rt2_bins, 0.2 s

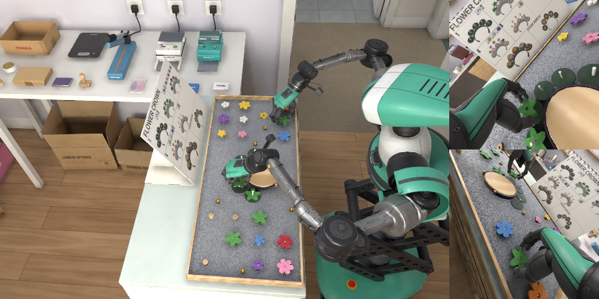R 434 -273 34, 0 1 -100, 83 56 1, 46, tips 15 16 125, 24 77 126, 6 77 125, -10 40 66, -21 39 60. L 597 60 49, 0 0 -100, -95 30 0, 36, tips 15 -20 124, 24 -72 125, 6 -71 125, -10 -42 56, -22 -42 51. Base. Camera 515 883 1190, 10 -64 -76, -99 -9 -5

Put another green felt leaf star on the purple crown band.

0 128 128 125 130 128 128 133 128 128 128 128 128 128 128 128 128 128 128 128 128 128 128 128 128 126 128 128 128 197 128 128 128 128 128 128 128 128 128 128 128 128 128 128 128 128 128 128
